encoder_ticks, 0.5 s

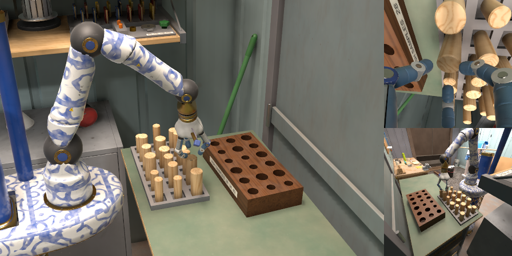R joints 10 12 4 119 18 44 -163, 467 14 145, 14 21 -97, -82 57 1, 39, tips 0 -32 146, 22 13 145, -22 13 145. Torso joints 591. Base. Camera -35 -1300 989, 32 82 -48, 93 -36 0
2164,2186,2099,3400,2249,2546,188,39,0,-32,146,22,13,145,-22,13,145,591,0,0,2048

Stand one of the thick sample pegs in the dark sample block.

2166,2211,2103,3412,2257,2510,176,49,0,-33,146,28,16,146,-28,16,147,591,0,0,2048
